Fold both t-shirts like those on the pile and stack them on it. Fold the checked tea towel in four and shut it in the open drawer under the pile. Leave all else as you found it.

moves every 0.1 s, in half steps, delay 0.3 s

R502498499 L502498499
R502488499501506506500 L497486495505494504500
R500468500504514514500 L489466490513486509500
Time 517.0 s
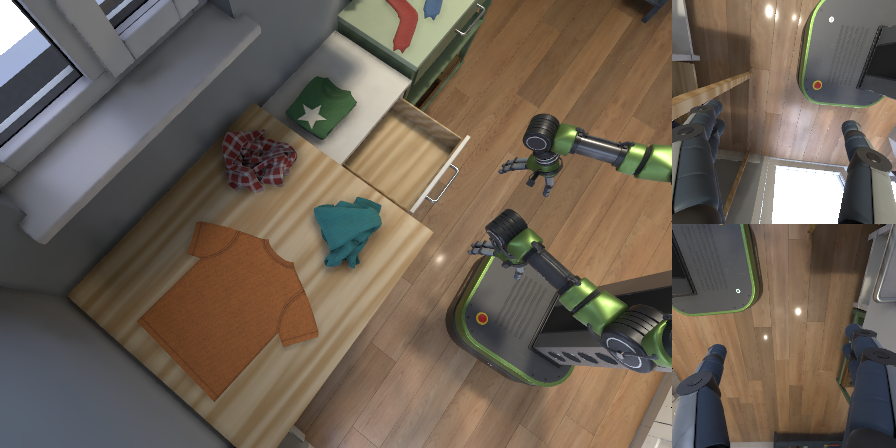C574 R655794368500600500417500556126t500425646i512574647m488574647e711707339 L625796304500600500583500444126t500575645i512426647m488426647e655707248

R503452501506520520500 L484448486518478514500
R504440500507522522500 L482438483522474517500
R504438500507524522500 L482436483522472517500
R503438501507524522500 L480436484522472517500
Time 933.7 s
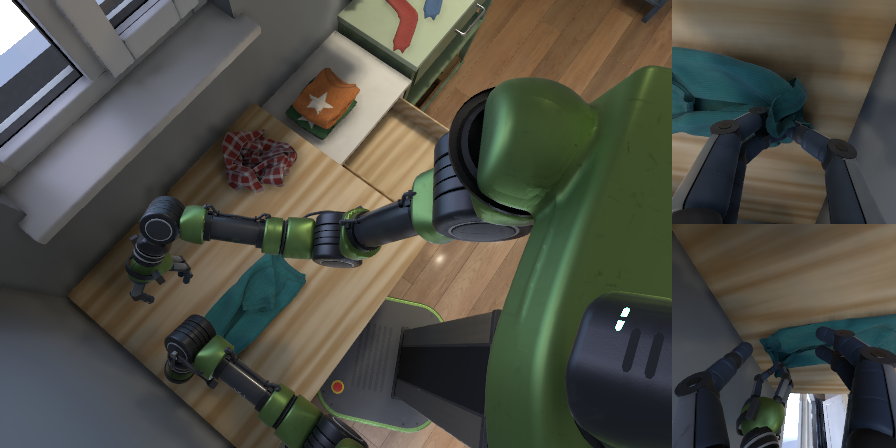C574 R407745279499597474576518563069t500456646i512543646m488543647e507702296 L424772239504600506437507423000t500503641i512492645m488498643e504708199

R531500561498500497500 L536468534498502508500
R532500563 L541466538498502508500
R535500563498500497500 L544466541498502508500
R538502564 L548466546498502508500
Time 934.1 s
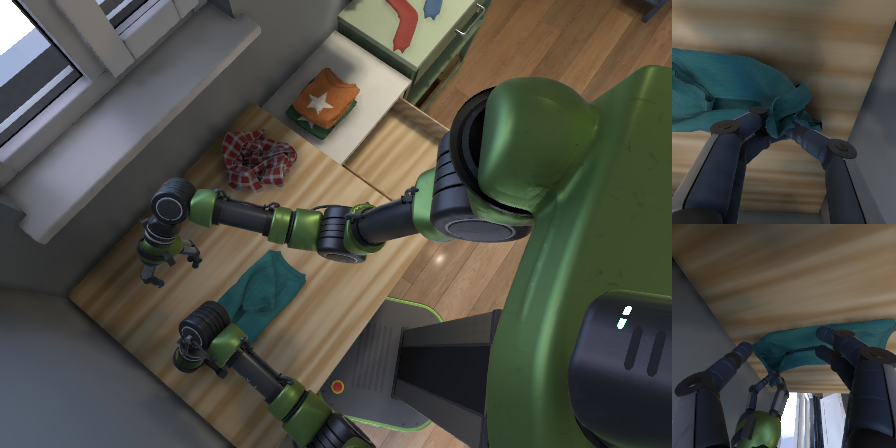C574 R412746290499596472576518563069t500456646i512543646m488543647e510703299 L429765244498600502436500424000t500503641i512492645m488498643e507708200

R539500565498498497500 L550470546500502507500
R540500567 L551478548500502507500
R541498566498500497500 L552484550498504508500
R543500565 L553494551498502508500
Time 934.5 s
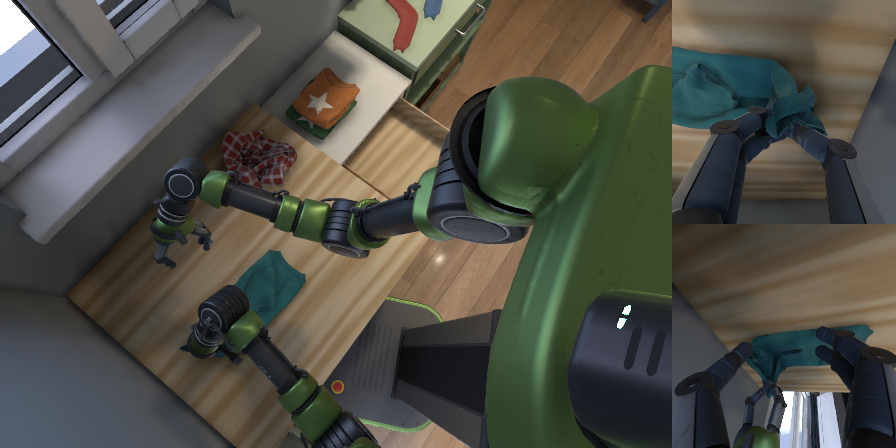C574 R418746301501596471576518562069t500456646i512543646m488543647e513704303 L436760251492600501435496424000t500503641i512492645m488498643e510709200

R545500564498502497500 L555500550498502508500
R545500564497504499500 L557508549498502508500
R543498558497506499500 L554512549498502508500
R532498539 L537510533
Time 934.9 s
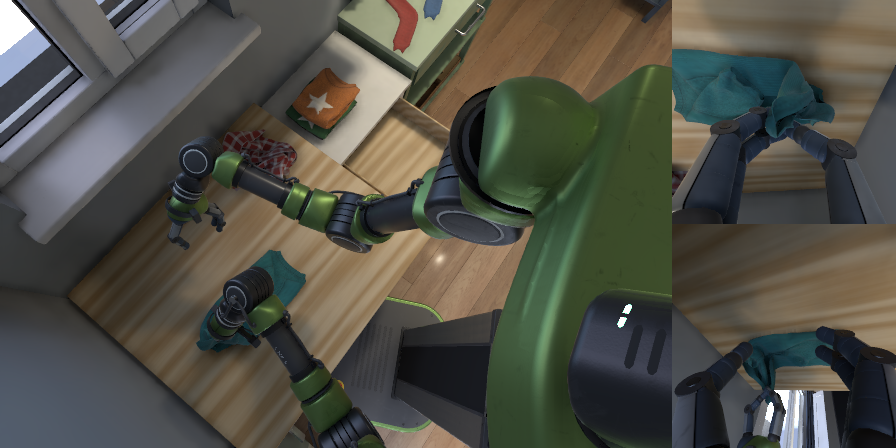C574 R424746312502595470576518562069t500456646i512543646m488543647e516704306 L444757259488599500434492425000t500503641i512492645m488498643e513709202

R516496518 L520504516
R505498504
hold
hold
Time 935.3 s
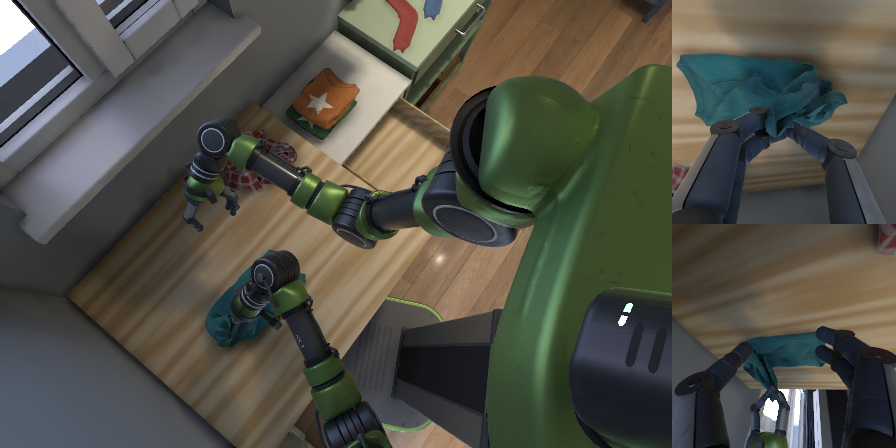C574 R432746323502595468578519560069t500456646i512543646m488543647e519705309 L454758269482598499434487426000t500503641i512492645m488498643e515708205

hold
hold
R502498496
L502498496
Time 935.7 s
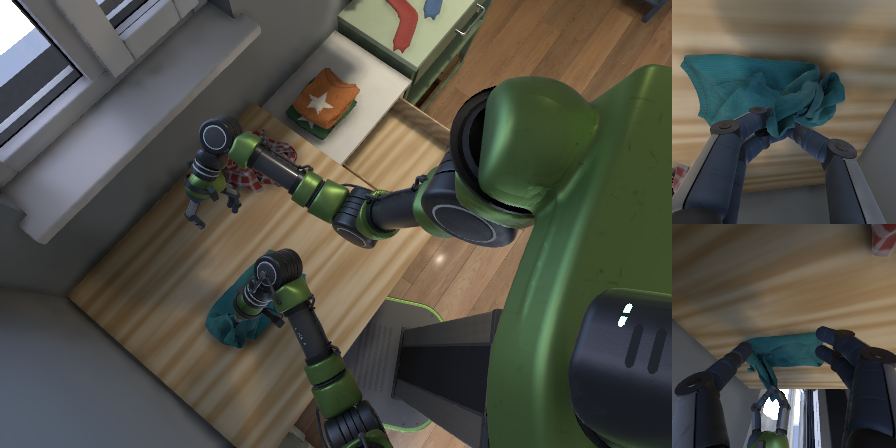C574 R432746324502595468578518560069t500456646i512543646m488543647e519705309 L454758269482598499434487426000t500503641i512492645m488498643e515708205

hold
hold
hold
hold
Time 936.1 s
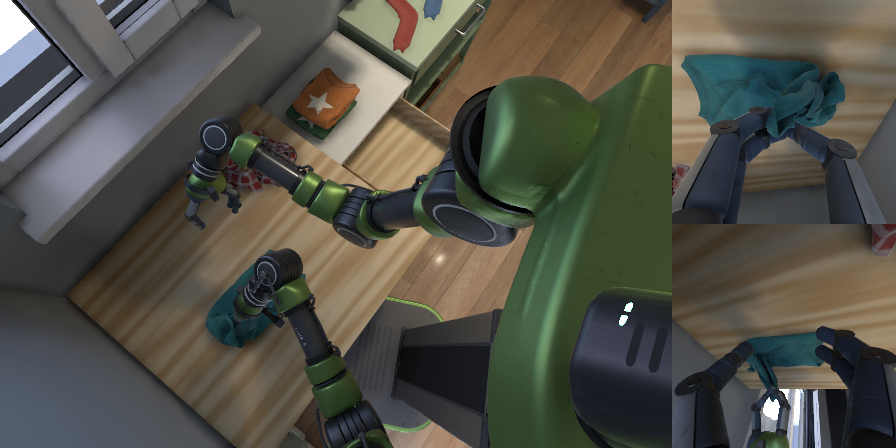C574 R432746324502595468578518560069t500456646i512543646m488543647e519705309 L455758269482598499434488426000t500503641i512492645m488498643e515708205

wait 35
R490502480500498500500t500497500i500503500m500503500
R478506464500494500500
R466510446500490500500
R459510438503488501500
R456514431503488501500
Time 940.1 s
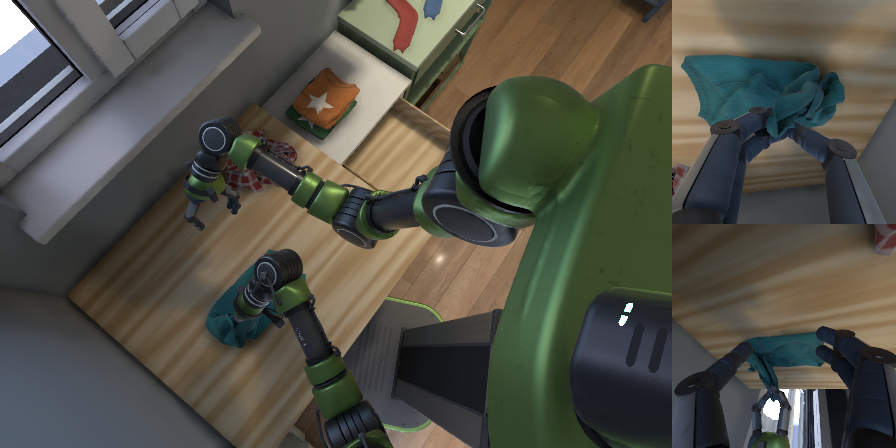C574 R432747322502595468578518560071t500455646i512544646m488544647e519705309 L455758269482598499434488426000t500503641i512492645m488498643e515708205

R454514427501488502500
R451514425500488500500
R451514425500486500500
R453514425500486500500
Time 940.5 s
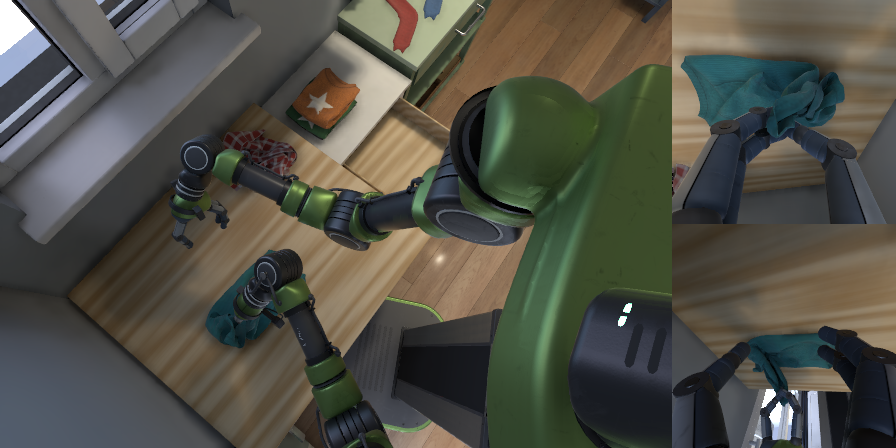C574 R424749312505595469573517566075t500453646i512545646m488545647e515704307 L455758269482598499434488426000t500503641i512492645m488498643e515708205

R456514431501488502500
R461512437501490502500
R467510447501492502500
R480506465
